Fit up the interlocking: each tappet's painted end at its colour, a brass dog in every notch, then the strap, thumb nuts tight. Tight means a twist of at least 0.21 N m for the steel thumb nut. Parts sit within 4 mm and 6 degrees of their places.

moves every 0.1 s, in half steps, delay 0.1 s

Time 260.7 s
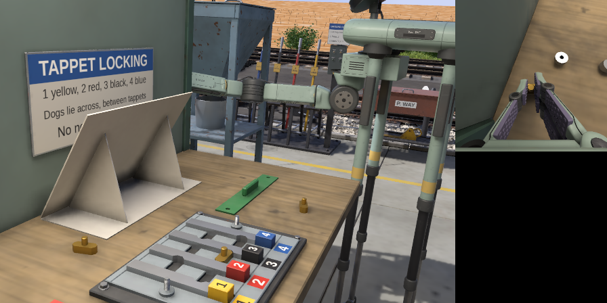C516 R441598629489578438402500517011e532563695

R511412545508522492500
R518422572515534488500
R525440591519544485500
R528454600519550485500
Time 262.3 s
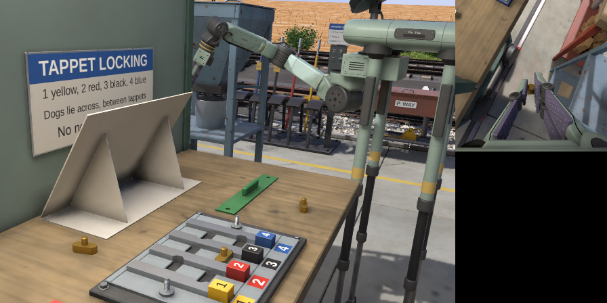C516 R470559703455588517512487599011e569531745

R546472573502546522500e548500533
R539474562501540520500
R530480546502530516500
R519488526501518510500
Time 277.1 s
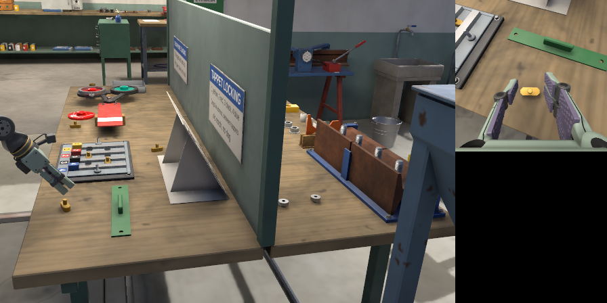C521 R382645555549581533555500417048e286626481

R497530501
R497538501500502500500
R497538501
R498534499500502500500
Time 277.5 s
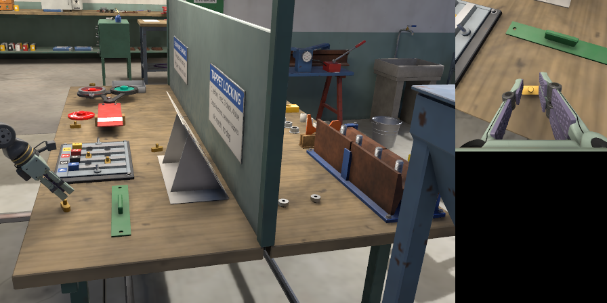C521 R381652555550580532554500416028e284631481

R500526500
R499514502
hold
R500500500
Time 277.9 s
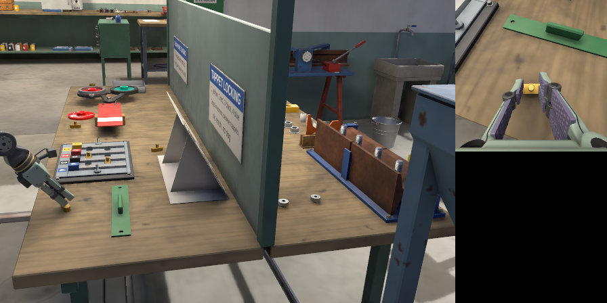C521 R381656555550580532554500416028e283633481

R500500500500500500472
hold
hold
hold
hold
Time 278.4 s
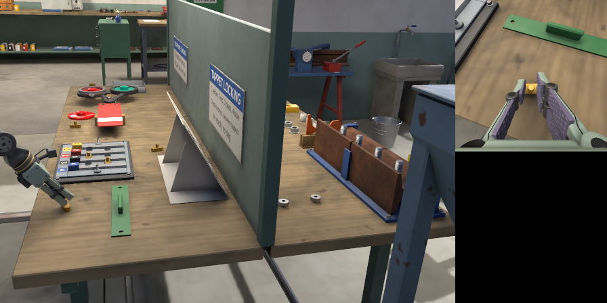C521 R381656555550580532554500416012e283633481

hold
hold
hold
hold
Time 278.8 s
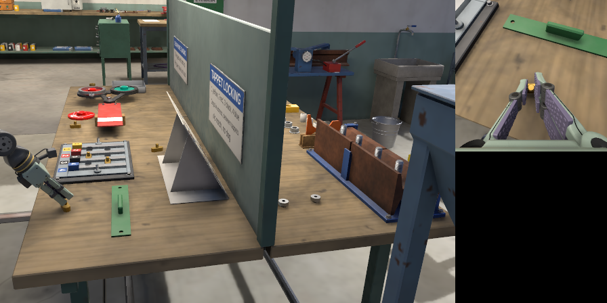C521 R381656555550580532554500416011e283633481

hold
R500478500
R500454500
R500428504
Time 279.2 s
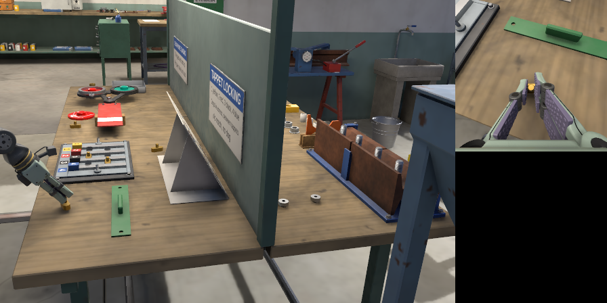C521 R381651555550580532554500416011e284630481

R503412517500502500500
R506420549502506501500
R509444581504510502500
R510470606504514502500
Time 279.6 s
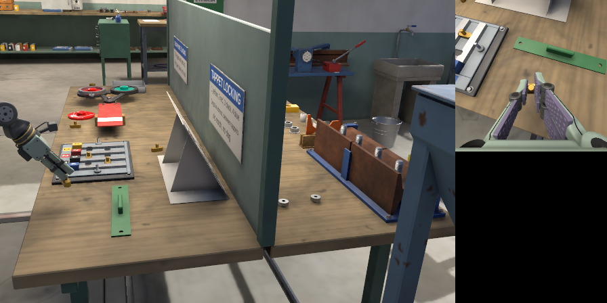C521 R382635565551581531550502413011e295617483

R508488621504516502500
R503498623504516502500
R499498621504514500500
R493498620504514500500
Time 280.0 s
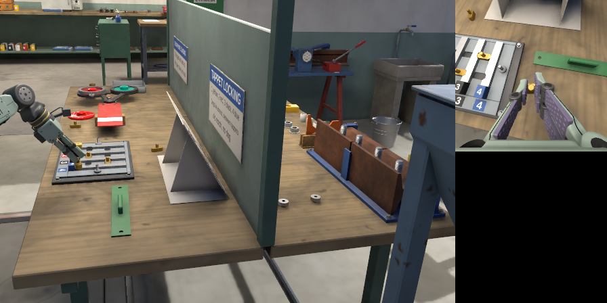C521 R383633591553581526539504408011e317604494

R487500622505514503500
R481500621505516503500
R478502613504514500500
R479514598504512500500
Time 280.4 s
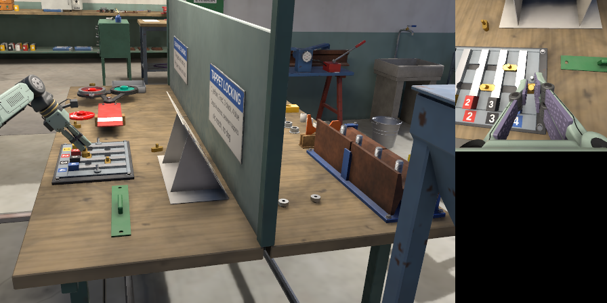C521 R380634618555581522529507404011e337594515

R483528576504510500500
R489540548
R494546522
R497544505
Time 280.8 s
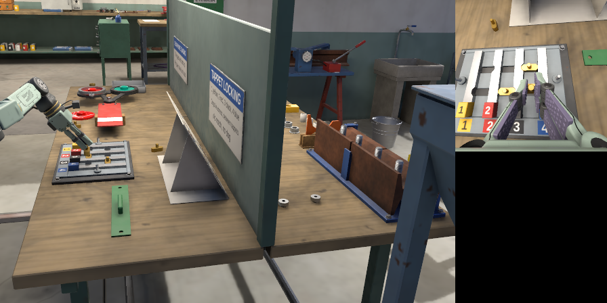C521 R377642629556580521524509403011e344595526

R500534500
R501520498500502500500
hold
hold
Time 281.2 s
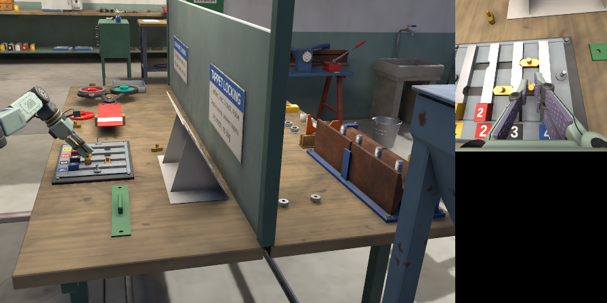C521 R377647629556580521523509403011e345597526

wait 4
R500498500
hold
hold
hold
R500502500500498500500
R498506499
